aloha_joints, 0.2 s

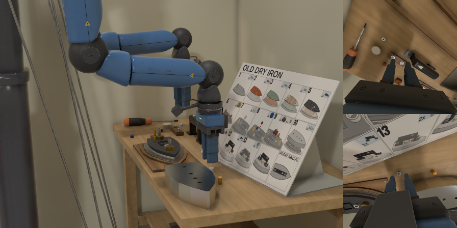R joints -1 -5 88 0 -83 0, 394 -212 844, 0 0 -100, 1 -100 0, 26. L joints 2 2 91 1 -93 -158, 445 227 899, 0 -1 -100, 41 -91 1, 27. Torso joints 841. Base. Camera -77 -1615 1296, 25 94 -22, 97 -26 -3
[0.038, 0.026, 1.592, 0.010, -1.622, -2.753, 0.28, -0.009, -0.091, 1.544, 0.002, -1.457, 0.001, 0.28, 0.841, 0.000, 0.000, 0.000]

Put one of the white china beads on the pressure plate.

[0.165, 0.080, 1.494, 0.002, -1.580, -2.785, 0.28, -0.010, -0.090, 1.543, 0.001, -1.456, 0.001, 0.28, 0.841, 0.000, 0.000, 0.000]
